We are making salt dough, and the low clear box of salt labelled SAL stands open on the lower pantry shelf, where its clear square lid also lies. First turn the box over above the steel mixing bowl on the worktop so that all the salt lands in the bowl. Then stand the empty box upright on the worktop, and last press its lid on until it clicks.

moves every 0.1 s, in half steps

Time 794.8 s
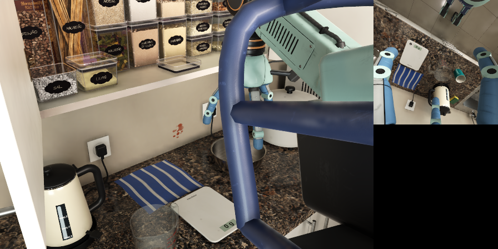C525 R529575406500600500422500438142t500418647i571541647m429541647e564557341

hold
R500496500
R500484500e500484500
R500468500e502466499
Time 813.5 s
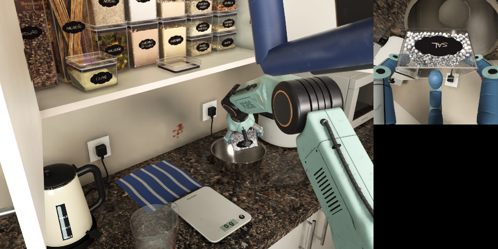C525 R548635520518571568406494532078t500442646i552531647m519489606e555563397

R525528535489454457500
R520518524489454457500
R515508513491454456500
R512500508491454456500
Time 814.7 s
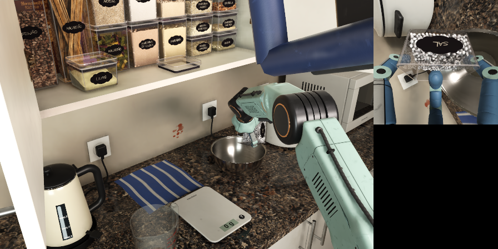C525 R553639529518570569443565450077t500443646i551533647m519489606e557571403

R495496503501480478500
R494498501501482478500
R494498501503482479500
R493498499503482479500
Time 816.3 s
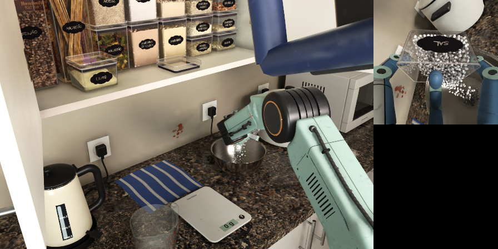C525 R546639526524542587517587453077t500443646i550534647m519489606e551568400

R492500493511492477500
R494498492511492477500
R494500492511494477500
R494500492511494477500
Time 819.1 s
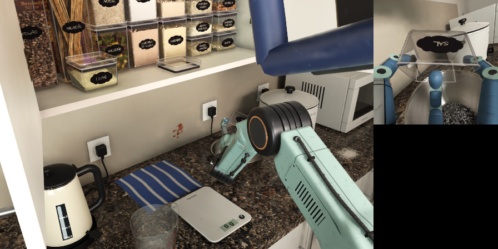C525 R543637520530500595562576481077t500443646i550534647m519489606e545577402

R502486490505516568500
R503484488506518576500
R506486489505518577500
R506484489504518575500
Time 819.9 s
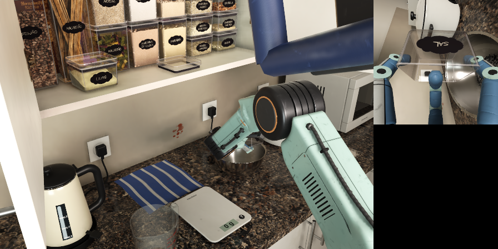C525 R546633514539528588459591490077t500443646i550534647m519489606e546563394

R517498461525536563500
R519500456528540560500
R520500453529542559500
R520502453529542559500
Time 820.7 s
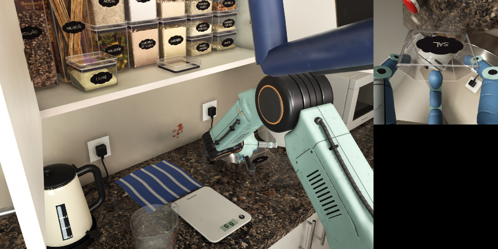C525 R556634493559539570421510561077t500443646i550533647m519489606e545555387

R522502452529542559500
R523504454528540555500
R521512455522540554500
R519530460515536548500
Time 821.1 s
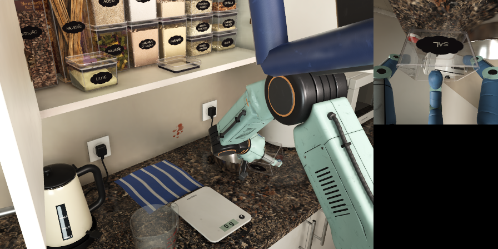C525 R561636483560551561447468579077t500443646i550533647m519489606e548550382

R516550468507528539500
R512566479496520526500
R509574485488512517500
R508576488484508514500
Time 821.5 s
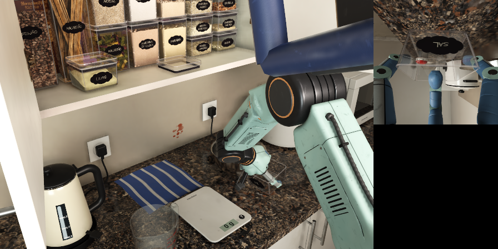C525 R563651478557564551465462586077t500443646i551533647m519489606e549552385

R508574488486506513500
R505562491489504509500
R502550495494504505500
R502536499497502503500
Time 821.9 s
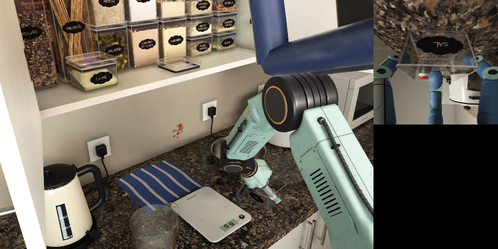C525 R564664476555570545470466589077t500443646i551533647m519489606e549557390

R503528501
R505518502
R505510502
R503504501
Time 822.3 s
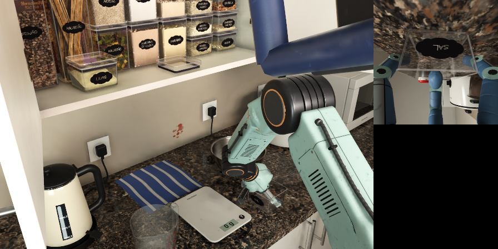C525 R565667477554571545470466589077t500443646i550533647m519489606e549559392

R501504502
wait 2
Rt500497501i507504501m495503512
Rt500496500i509505500m490506517
Rt500494501i511506500m487508519
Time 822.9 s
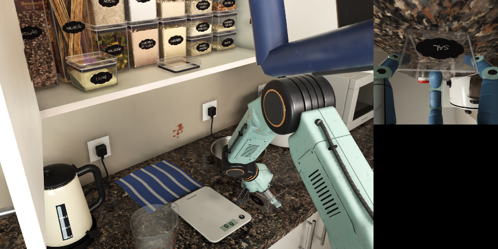C525 R565667477554571545470466589079t500440647i554536648m515491615e549559392

Rt500486500i513504498m485509517
Rt500489501i510503499m483510516
Rt500491500i505500500m485509514
Ri501499500m488507510
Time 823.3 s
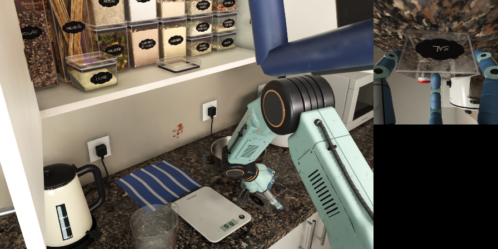C525 R565667477555571545470466589084t500428648i567540646m499501634e549560393

Rt500497499m491505508
Rt500498499m493504507
Rt500497499i500499500m494503505
Rt500497500m497502503
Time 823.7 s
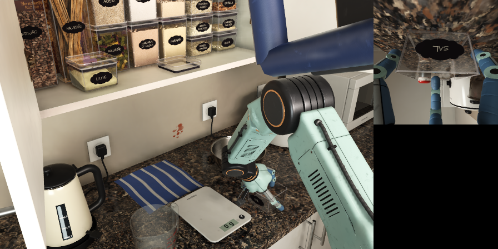C525 R565668477555571545470466589096t500424647i566539647m487508645e549560393

hold
R500498500
R498482496
R495462494
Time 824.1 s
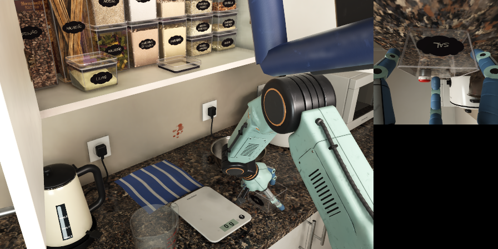C525 R565666477555571545470466589099t500422647i566538647m485509646e549559392

R490436492
R483420492500498500500
R474412492496492502500
R464412494494484505500
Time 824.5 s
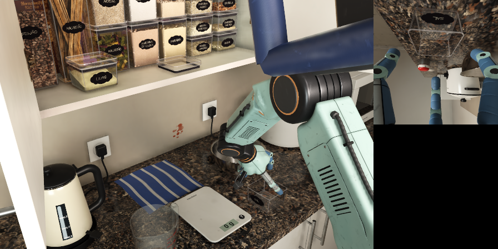C525 R560648475552572546467467588099t500422647i566538647m485509646e550550383

R453422499492476506500
R447432505490470507500
R443440506489468509500
R443440506489466509500
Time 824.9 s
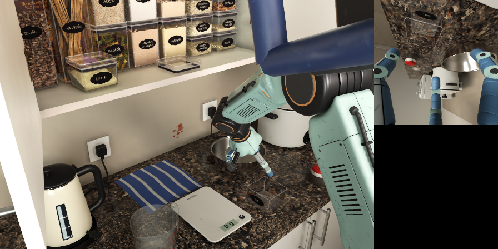C525 R548633475536578550450471581099t500422647i566538647m485509646e552542374

R447438505489464509500
R450436501491464509500
R454432495494464507500
R458428491498462505500
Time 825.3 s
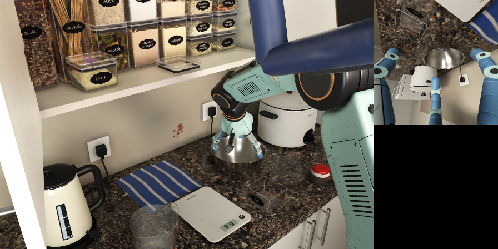C525 R537619475518583553431472567099t500422647i566538647m485509646e555537367

R466424485504462505500
R473420479508464503500
R479418474510466502500
R481418473511464504500
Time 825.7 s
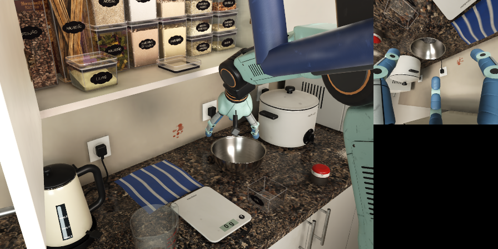C525 R531602470501579561417467544099t500422647i566538647m485509646e560531356

R481418473511464504500
R481418473512464501500
R481418473512464501500
R481418473512464501500
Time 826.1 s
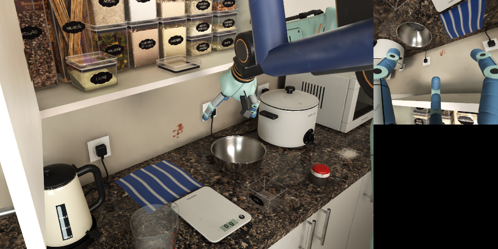C525 R527586465485575565409463521099t500422647i566538647m485509646e565526344

R480418476512464503500
R480418476511466504500
R480418476510464502500
R477418480512464501500
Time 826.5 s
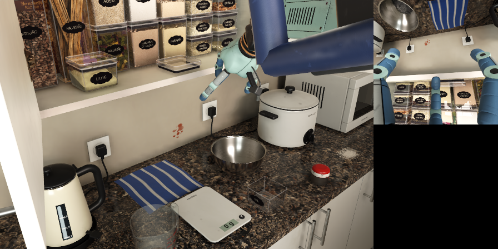C525 R521566459464568564408461490099t500422647i566538647m485509646e568525336

R468418497512466501500
R454420519510470502500
R442436546505480502500
R436454567503490503500
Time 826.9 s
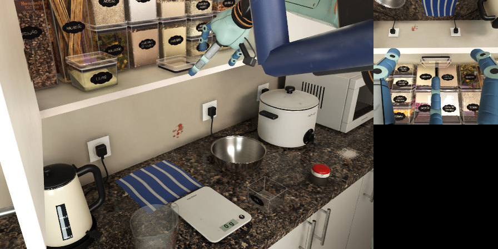C525 R512551463453564560412461472099t500422647i566538647m485509646e566526343

R436466576
R441472573
R456480558
R473490537
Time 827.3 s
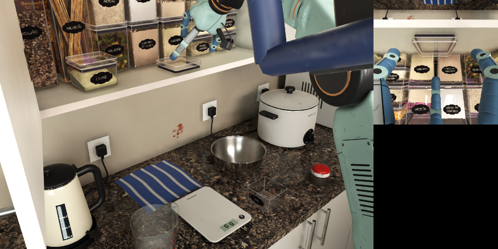C525 R500545477452564560413461471099t500422647i566538647m485509646e559534363

R488494517
hold
hold
R492510510
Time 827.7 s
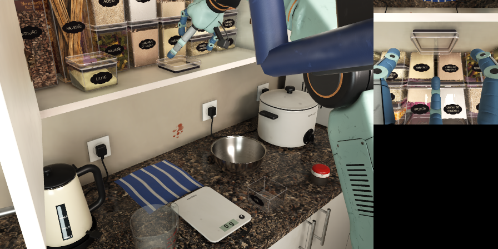C525 R499544479451563560413461470099t500422647i566538647m485509646e557535366

R483522525
R472534539
R469542543500502500500
R474538534
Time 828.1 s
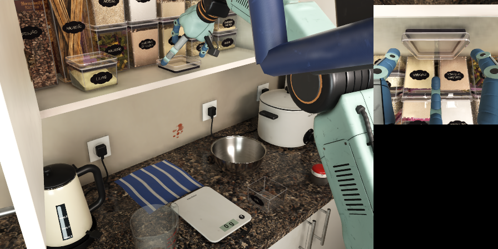C525 R493552488452563561413461471099t500422647i566538647m485509646e554540373

R481528522
R490518511
R496512506
R499506503
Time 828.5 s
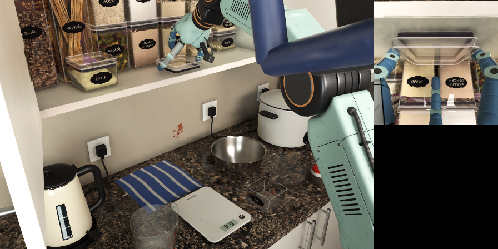C525 R491555490452563561413461471099t500422647i566538647m485509646e552543375

hold
hold
hold
Rt500516500i490494501
hold
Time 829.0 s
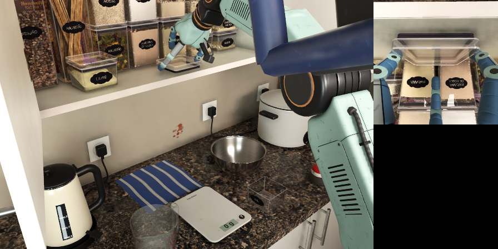C525 R491555490452563561413461471089t500431648i561535647m485509646e552543375

Rt500513499i491495500
Ri493496499
Rt500503499i491495499
Rt500505500i490493499
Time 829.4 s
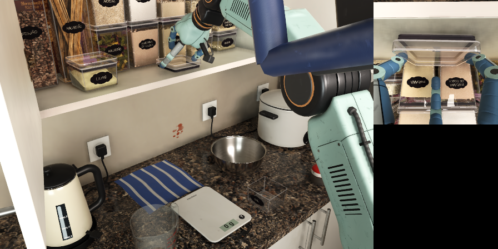C525 R491555490452563561413461471080t500436646i554533646m485509646e552543375

Rt500504501i488491499
Rt500504502i488487499
Rt500505503i488485500
Rt500507503i490483501
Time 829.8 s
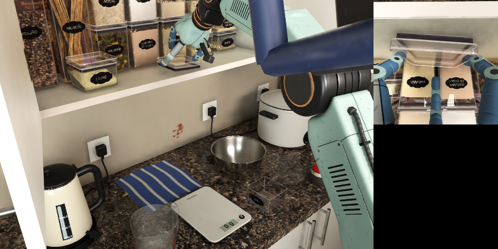C525 R491555490452563561413461471079t500433647i550531645m485509646e552543375

hold
hold
R502490499
R505480496
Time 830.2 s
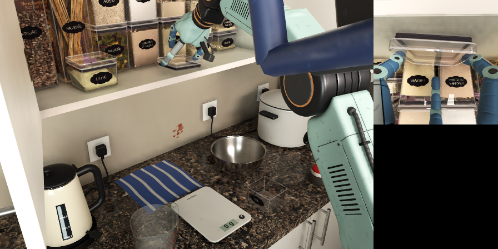C525 R491554490452563561412461471080t500432648i551529647m485509646e552543376

R518474476
R534472458
R537478452
R529490462
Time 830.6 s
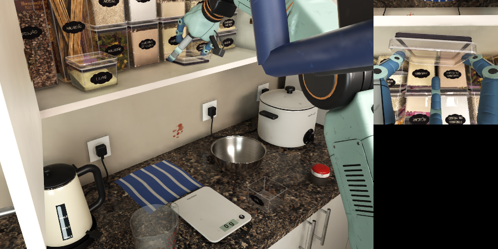C525 R497549482452563561413461471080t500432648i551529647m485509646e556537367

R516498482
R505500496
hold
hold
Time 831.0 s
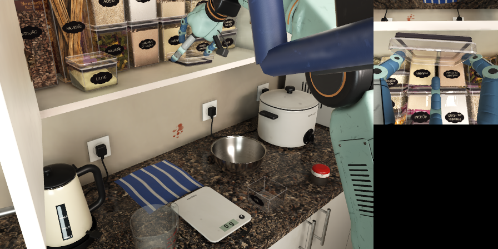C525 R499549480452563561413461471080t500432648i551529647m485509646e558535364

R513500481
R531502462
R550500437
R562504423
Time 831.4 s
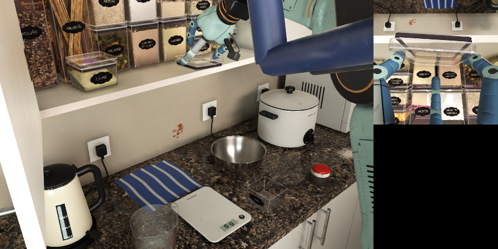C525 R506549471452563561413461471080t500432648i551529647m485509646e562530354

R564512420497504499500
R563528427495510498500
R550550451489520496500
R536570477487530495500
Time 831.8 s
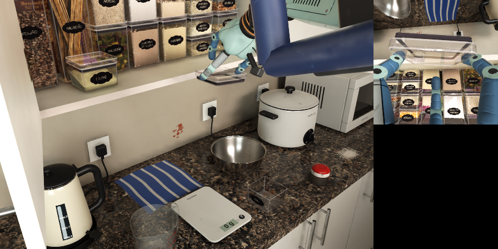C525 R518557457459566563410461483080t500431648i551529647m485509646e568525336

R522582499485534496500
R513582509486534498500
R510580513486534498500
R508580512486534498500
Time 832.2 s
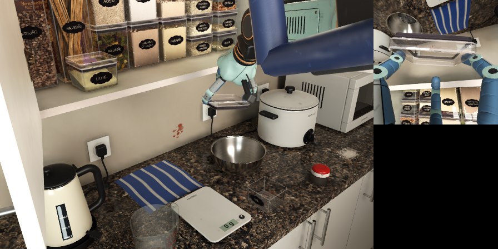C525 R522575459476573564408462510080t500431648i551529647m485509646e567525337

R508580512486534498500
R510582513486536498500
R510580513486536498500
R510580513486534498500
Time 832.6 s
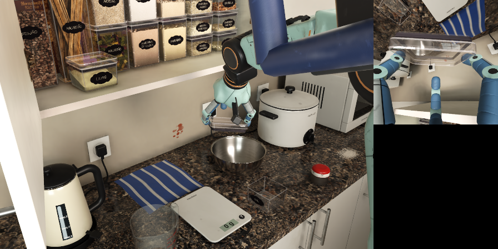C525 R524591462492579561413465534080t500431648i551529647m485509646e563527345

R509580514486534498500
R509580514486534498500
R513580514488536497500
R517580512489536496500
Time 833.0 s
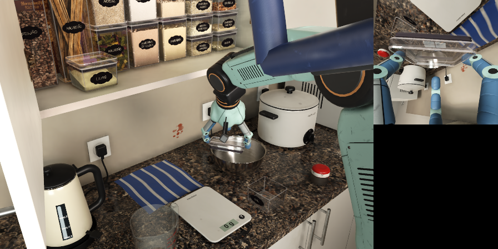C525 R527609464508585552424471559080t500431648i551529647m485509646e557531356

R520576510494536496500
R526568508499534494500
R535560504504534489500
R543552502509532485500
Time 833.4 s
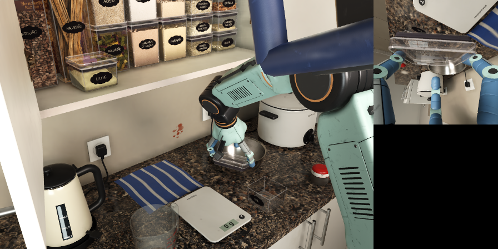C525 R535625466528584547443475578080t500431648i551529647m485509646e553536365

R547546501512532483500
R547538498517530484500
R548534495518528483500
R548532495518526481500
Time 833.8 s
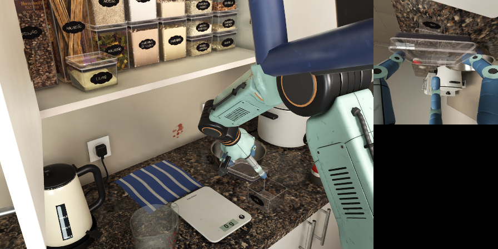C525 R546633466548573548458472586080t500431648i551529647m485509646e549540370

R550538499518526481500
R547542507518524483500
R534552517514518487500
R517558527507510492500
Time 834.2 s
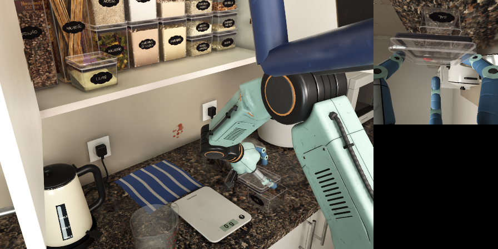C525 R555643468563562547468466588080t500431648i551529647m485509646e545547378

R505546524
R500528515
R501512506
hold
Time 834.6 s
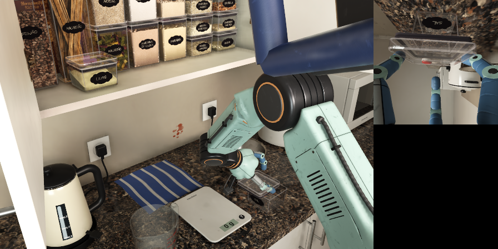C525 R555648471564561547468466588080t500431648i551529647m485509646e543553384

hold
hold
R508502507
R517504514504500500500
R528508522506498499500
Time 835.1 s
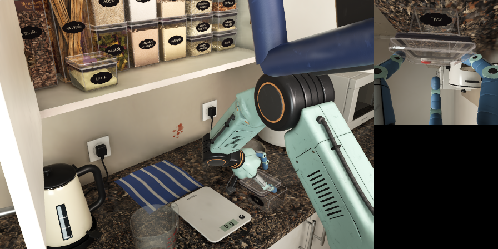C525 R558649474564560548468464588080t500431648i551529647m485509646e544553384

R535510528508498498500
R535512528509498500500
R528514522507498501500
R517516512
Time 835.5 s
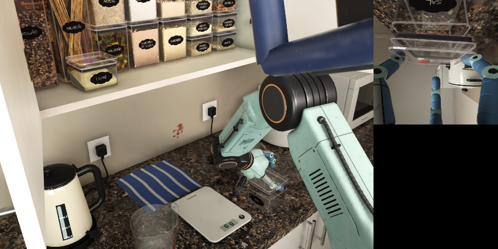C525 R564652479563558552467460585080t500431648i551529647m485509646e547555388

R506516504502500499500
R500514500
R499510498
R498504496
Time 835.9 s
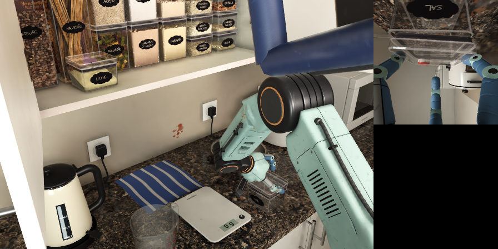C525 R565654479563557552467460585080t500432648i551529647m485509646e547557389

R499502494
R498502492
R499504494
R499506498496500500500
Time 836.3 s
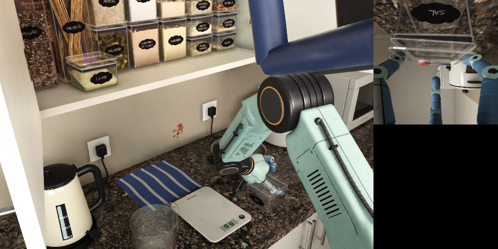C525 R564655478563557552467460585080t500431648i551529647m485509646e546557389

R501510502491500500500
R502510504489500501500
R502510504492500502500
Rt500509498i501501500
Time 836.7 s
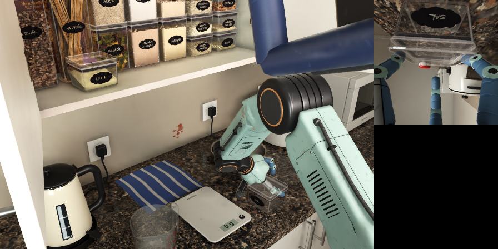C525 R565657478563561548467465588080t500431648i551529647m485509646e547558390

R498502501t500515496i502502500
Rt500517495
Rt500515496i500495500
Rt500509501i496488501
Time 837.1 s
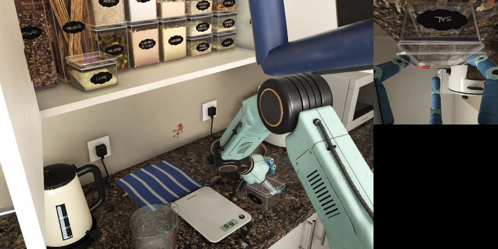C525 R565657478563561548467465588079t500443643i556537646m485509646e547558390

Rt500496501i505498502
Rt500489501
Rt500484499i505500502
Rt500485499i506505500
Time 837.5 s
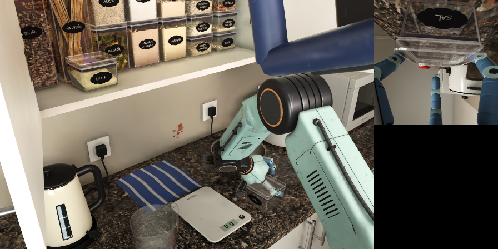C525 R565657478563561548467465588091t500429644i562536648m485509646e547558390

Rt500493501i505504499
Rt500498503i503502499
Rt500499503
Rt500497501i500499500
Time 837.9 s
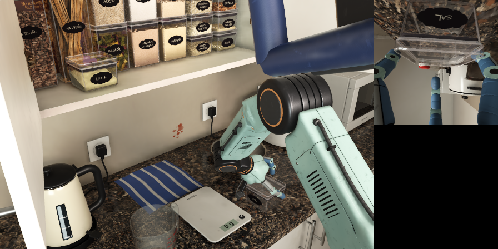C525 R565657478563561548467465588098t500423646i566539647m485509646e547558390

Ri500499500
Rt500499500
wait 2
R497502497494502507500
R490502492491502515500
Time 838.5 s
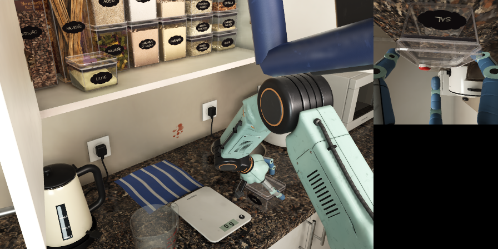C525 R564658478562563547468466588098t500422646i566538647m485509646e547558390

R485504487487502524500
R484508483482504528500
R481508482479504532500
R480512485481502531500
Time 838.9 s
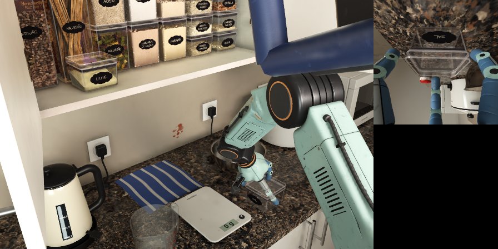C525 R560660474549579537476471593098t500422646i566538647m485509646e550554388

R487514491490502520500
R496516495
R497516499499500503500
R498514501
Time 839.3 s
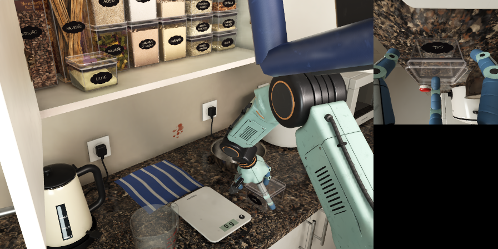C525 R558663473542585533479473594098t500422646i566538647m485509646e551554389

R500512500
R502514499
R503518501m501499501
R503522501m502498501
